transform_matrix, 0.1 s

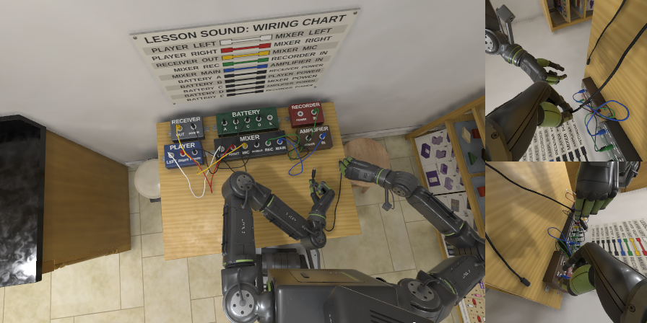R 462 -183 948, 59 6 -81, -4 100 5, 6, tips 15 32 124, 16 62 126, 7 44 75, -9 40 66, -22 39 59. L 389 -45 975, 85 33 -41, -37 93 -1, 0, tips 13 -41 125, 20 -49 125, 7 -45 63, -10 -43 56, -22 -42 51. Base. Camera 251 217 1965, 21 0 -98, 1 -100 0
right matrix: -0.807 -0.042 0.589 0.462 -0.005 0.998 0.064 -0.183 -0.590 0.049 -0.806 0.948; gripper: 0.006; thumb: 0.015 0.032 0.124; index: 0.016 0.062 0.126; middle: 0.007 0.044 0.075; ring: -0.009 0.040 0.066; little: -0.022 0.039 0.059
left matrix: -0.380 -0.366 0.849 0.389 -0.157 0.931 0.331 -0.045 -0.911 -0.008 -0.412 0.975; gripper: 0.000; thumb: 0.013 -0.041 0.125; index: 0.020 -0.049 0.125; middle: 0.007 -0.045 0.063; ring: -0.010 -0.043 0.056; little: -0.022 -0.042 0.051
base: 0.000 0.000 0.000

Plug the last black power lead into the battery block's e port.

right matrix: -0.706 -0.143 0.694 0.458 -0.068 0.989 0.134 -0.192 -0.705 0.047 -0.708 0.922; thumb: 0.015 0.031 0.125
left matrix: -0.368 -0.381 0.848 0.387 -0.150 0.925 0.350 -0.040 -0.918 0.002 -0.397 0.976; thumb: 0.017 -0.058 0.119; index: 0.020 -0.034 0.118; middle: 0.007 -0.044 0.064
